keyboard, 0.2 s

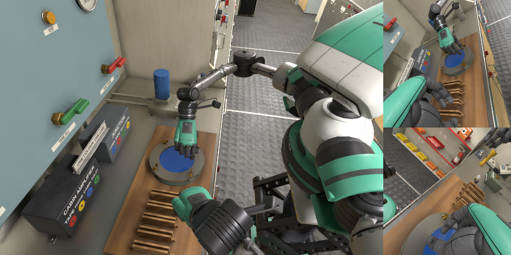R 18 641 554, 0 100 0, -2 0 -100, 6, tips 39 32 123, 21 62 126, 6 43 74, -10 40 66, -21 39 59. L 35 502 237, 0 100 0, 34 0 -94, 25, tips 15 -27 124, 23 -67 126, 6 -68 125, -10 -40 66, -22 -39 59. Base. Camera 722, 3 68 74, 100 -4 0

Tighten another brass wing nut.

R> a5 s41 q20 x1 L> x1
